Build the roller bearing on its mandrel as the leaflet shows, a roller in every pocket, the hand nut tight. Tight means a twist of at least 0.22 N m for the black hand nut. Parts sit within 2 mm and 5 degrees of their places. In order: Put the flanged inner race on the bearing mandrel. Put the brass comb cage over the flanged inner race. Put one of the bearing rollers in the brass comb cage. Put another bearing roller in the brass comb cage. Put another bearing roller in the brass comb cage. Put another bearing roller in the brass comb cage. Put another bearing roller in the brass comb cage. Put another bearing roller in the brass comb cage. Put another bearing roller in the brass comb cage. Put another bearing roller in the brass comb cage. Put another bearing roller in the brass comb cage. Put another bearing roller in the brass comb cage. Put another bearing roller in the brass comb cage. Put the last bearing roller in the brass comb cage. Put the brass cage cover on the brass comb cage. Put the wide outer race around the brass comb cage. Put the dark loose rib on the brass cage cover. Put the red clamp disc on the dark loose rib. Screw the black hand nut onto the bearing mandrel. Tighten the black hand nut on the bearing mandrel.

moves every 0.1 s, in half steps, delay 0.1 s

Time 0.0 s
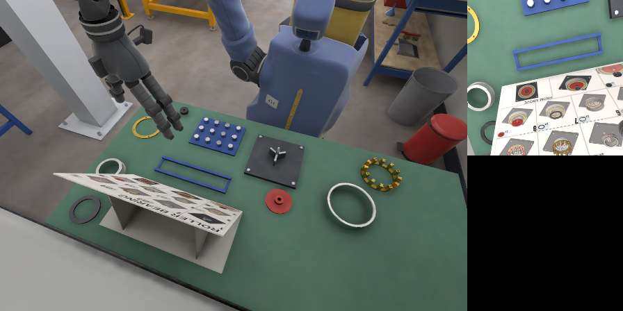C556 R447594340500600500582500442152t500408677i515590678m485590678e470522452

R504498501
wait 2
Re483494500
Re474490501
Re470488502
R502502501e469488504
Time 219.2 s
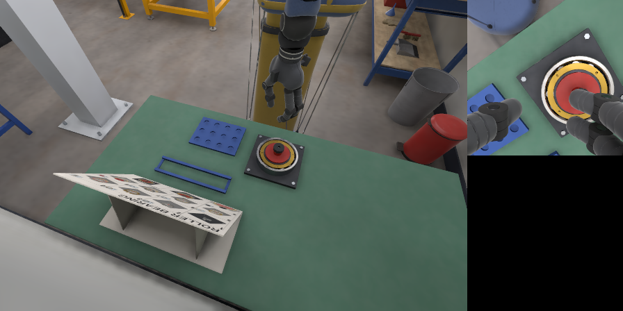C556 R536629377499600499553500415046t500465677i515534678m485534678e438501373

hold
hold
hold
hold
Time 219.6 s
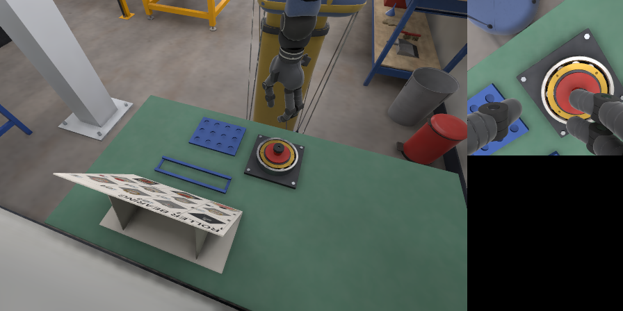C556 R536629377499600499553500415046t500465677i515534678m485534678e438501374

done
